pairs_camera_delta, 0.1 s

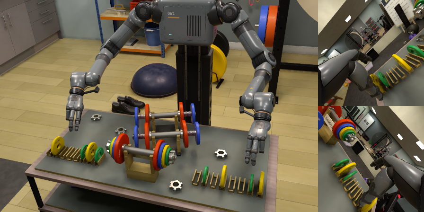R -374 85 1463, -10 98 17, 6 18 -98, 96, tips 17 -13 122, 29 106 123, 6 107 124, -13 40 66. L 357 188 1231, -1 98 20, 42 -17 89, 96, tips 16 13 122, 29 -103 124, 6 -107 125, -13 -40 66. Base. Camera 1727, -6 -85 -53

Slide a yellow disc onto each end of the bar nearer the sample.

R: position x=-50 y=+12 z=+5 rotation rx=+3.9 ry=+14.5 rz=+1.0 thumb thumb_x=+0 thumb_y=+0 thumb_z=+0 index index_x=+0 index_y=+0 index_z=+0 middle middle_x=+0 middle_y=-1 middle_z=+0 ring ring_x=+0 ring_y=+0 ring_z=+0 | L: position x=+27 y=+25 z=-26 rotation rx=+1.6 ry=-11.1 rz=-0.3 thumb thumb_x=+0 thumb_y=+0 thumb_z=+0 index index_x=+0 index_y=-2 index_z=-1 middle middle_x=+0 middle_y=+0 middle_z=+0 ring ring_x=+0 ring_y=+0 ring_z=+0 | base forward=+0 left=+0 turn_left=+0.0
